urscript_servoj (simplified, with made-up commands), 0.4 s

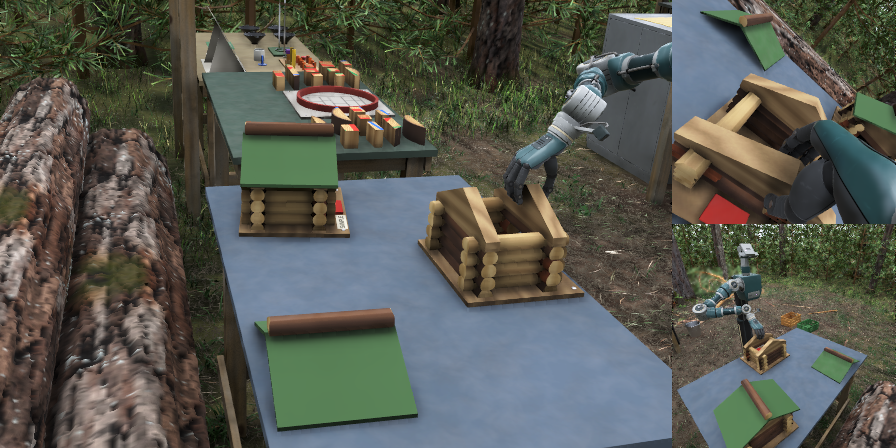R joints 25 68 -45 133 32 -71 58, 433 -205 178, -1 -1 -100, 100 4 -1, 48, tips 15 15 125, 21 78 126, 4 78 126, -13 78 121, -28 80 109. Torso joints 799. Base. Camera 1256 1206 789, -24 -88 -41, -97 24 4
servoj([0.4399, 1.1790, -0.7846, 2.3185, 0.5637, -1.2331, 1.0131])
rq_move(128)
set_thumb([0.015, 0.015, 0.125])
set_index([0.021, 0.078, 0.126])
set_middle([0.004, 0.078, 0.126])
set_ring([-0.013, 0.078, 0.121])
set_little([-0.028, 0.080, 0.109])
set_torso([0.799])
set_base([0.000, 0.000, 0.0000])

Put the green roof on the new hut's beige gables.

servoj([0.4622, 1.1865, -0.7702, 2.3373, 0.5974, -1.2591, 1.0087])
rq_move(125)
set_thumb([0.015, 0.015, 0.124])
set_index([0.021, 0.079, 0.125])
set_middle([0.004, 0.079, 0.126])
set_ring([-0.013, 0.079, 0.121])
set_little([-0.028, 0.081, 0.109])
